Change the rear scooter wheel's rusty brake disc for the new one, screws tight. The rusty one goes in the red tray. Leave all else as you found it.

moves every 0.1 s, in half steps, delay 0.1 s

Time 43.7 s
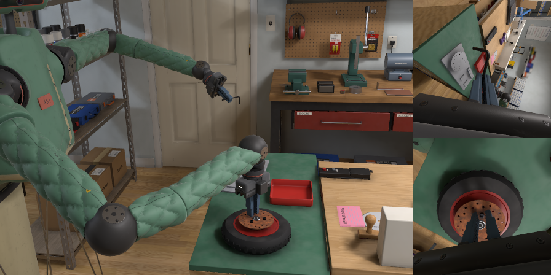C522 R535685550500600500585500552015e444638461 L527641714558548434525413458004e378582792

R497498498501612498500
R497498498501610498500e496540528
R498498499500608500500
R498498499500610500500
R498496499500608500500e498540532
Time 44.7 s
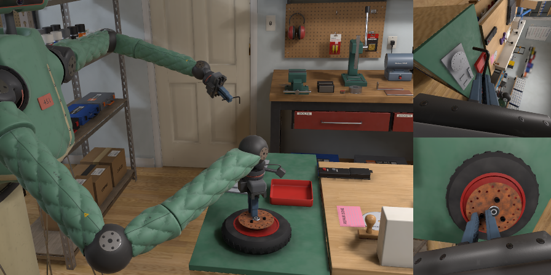C522 R535685550500600501501501400015e438660473 L526641714558548434525413458004e378582792

R498498499498608499500e495542547
R498498499500610500500
R497498498500610500500e491546557
R497498498500612500500
R498498499500612500500
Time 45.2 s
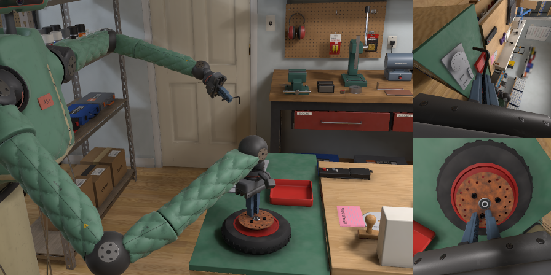C522 R535685550500600501421500439015e435670482 L526641714558548434525413458004e378582792

R498496499500612500500
R498498499500610500500e503516535
R497498498499608502500e508498510
R498496496500602500500e509494504
R498498499500564500500
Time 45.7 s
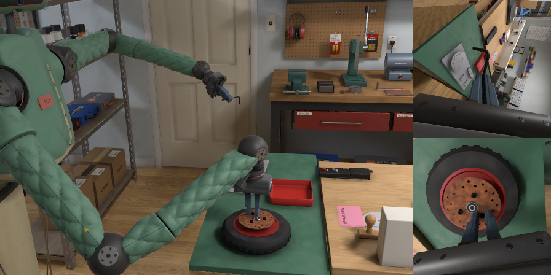C522 R535685550500600501411500546015e432677491 L526641714558548434525413458004e378582792

hold
hold
R497496498500500500485
hold
hold
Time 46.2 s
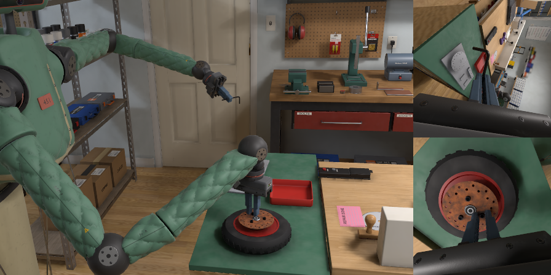C522 R535685550500600500417500555009e432678492 L526641714558548434525413458004e378582792

R498498499
R498498499500492500500
R498496499501454498500e519462460
R500496500501414498500e535410403
R498496499498398499500e544382390
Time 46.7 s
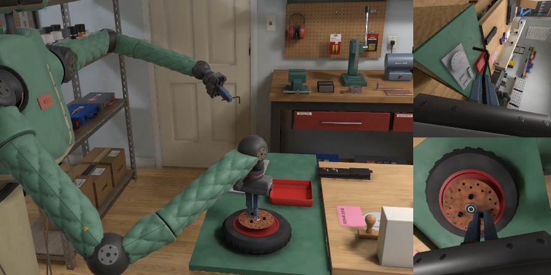C522 R535685550500600501406500534009e433674488 L526641714558548434525413458004e378582792

R498498496498394499500
R498498496500390500500
R498498499500388500500 L487494506500500500500
R498498499500388500500
R498498499498388499500
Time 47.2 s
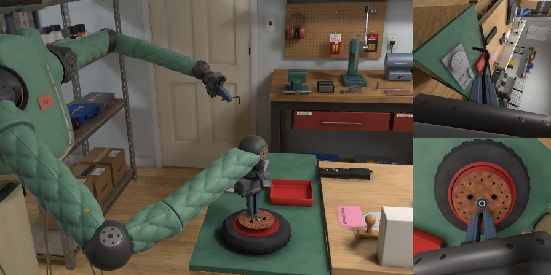C522 R535685550500600500429500430008e441651467 L526641714558548434525413458004e378582792

R498498499499388497500
R498498499501390498500
R498498496500388500500
R499498497500390500500
R498498499500390500500
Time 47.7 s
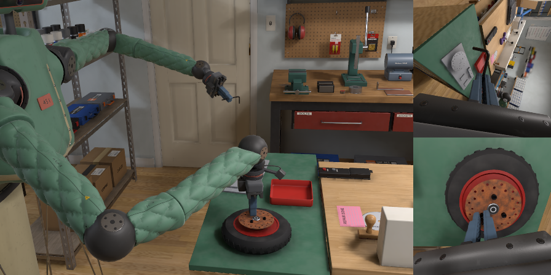C522 R535685550500600500525500403008e444640461 L526640714558548434525413458004e378582792

R498498499499388497500
R498498499499388497500
R498498499500388500500
R498498499500390500500
R498498499500390500500
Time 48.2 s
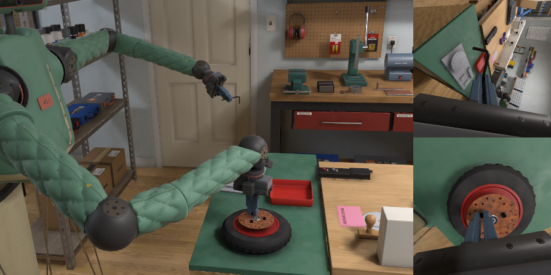C522 R535685550500600500596500473008e446631458 L526640714558548434525413458004e378582792

R498498499500388500500
R498498499500392500500
R498498499500392500500
R498498499500388500500
R497498498501388498500
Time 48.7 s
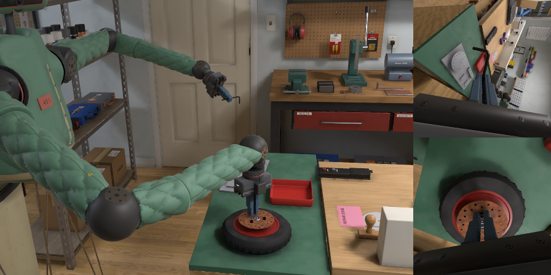C522 R535685550500600500578500562008e448625457 L526641714558548434525413458004e378582792

R497498498501390498500
R497498498498390499500
R497498498498390499500
R498498499500390500500
R497498498500396500500
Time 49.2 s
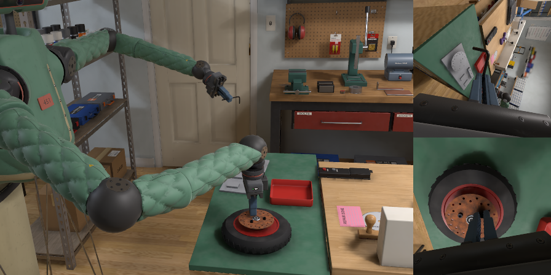C522 R535684550501600501475500597008e449617455 L526641714558548434525413458004e378581792

R497498498500430500500
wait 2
R497498498500500500500
hold
R497498498500500500510
R497498498500500500507
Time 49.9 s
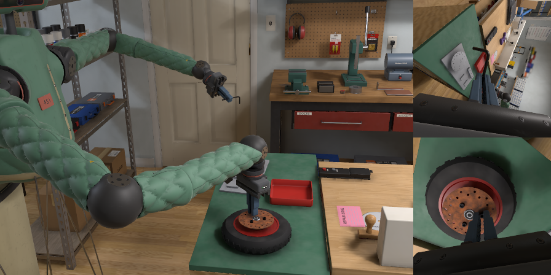C522 R535684550500600501447500585008e450615455 L527641714558548434525413458004e378581792

hold
hold
R498496499500506500500
R498496499500542500500e504520515
R498498499500584500500
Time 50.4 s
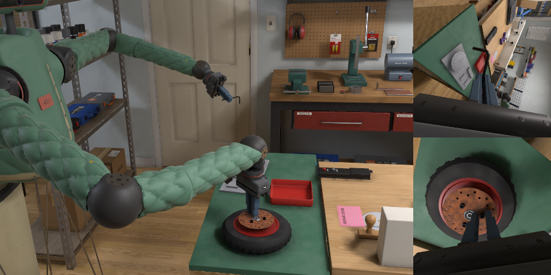C522 R535684550500600500451500587015e449617455 L526641714558548434525413458004e378581792

R498500499500606500500
R498496499500610500500
R497496498500610500500
R497496498500612500500
R498498499501610498500
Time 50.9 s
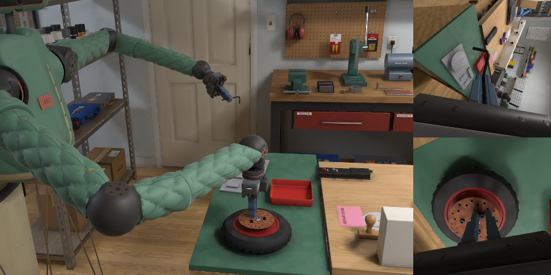C522 R535684550500600500537500593015e448622456 L526641714558548434525413458004e378581792

R498500499501610498500
R498496499500612500500
R497498498500610500500
R497498498500612500500
R497498498500610500500
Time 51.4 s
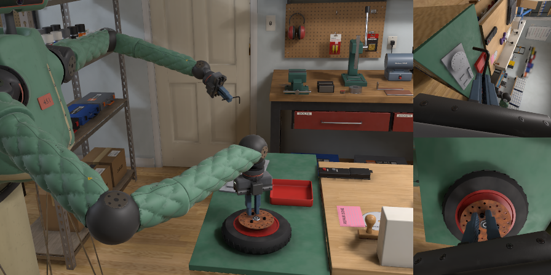C522 R535685550500600500600500504015e446629458 L526641714558548434525413458004e378582792

R498498499500610500500
R498496499501610498500
R497498498501610498500
R497498498500610500500e498538525
R498498499500610500500
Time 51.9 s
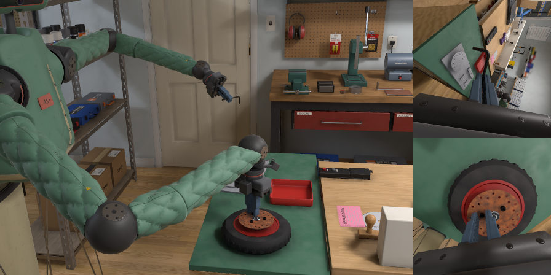C522 R535684550500600500561500421015e444636460 L526641714558548434525413458004e378581792

R498498499500608500500
R498498499500612500500
R498498499500608500500
R497496498500610500500
R497498498500612500500
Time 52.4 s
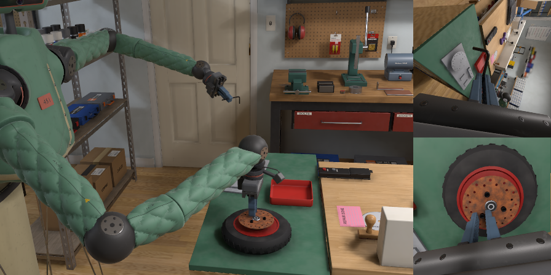C522 R535685550500600500454500411015e441647465 L526641714558548434525413458004e378582792

R498498499500612500500e496546536
R498498499500608500500
R497498498500612500500
R497496498500612500500
R497498501500610500500
